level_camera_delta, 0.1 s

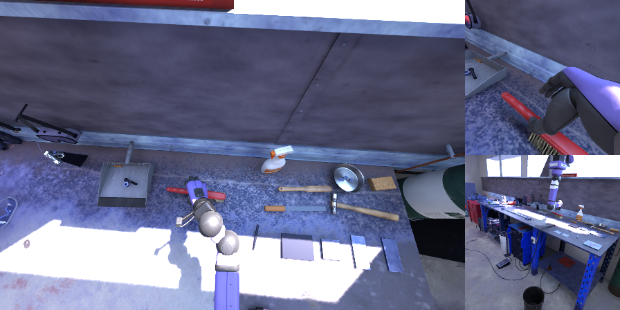R -193 698 104, -46 88 8, -15 -17 97, 52, tips 15 13 122, 21 80 123, 4 81 123, -13 83 119, -28 85 106. Base. Head 5 69. Camera 1712, 0 93 36, 100 0 0

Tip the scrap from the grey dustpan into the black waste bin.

R458493493508485494501t500499500i500502500m500500500r500500500l500499500 B500500500
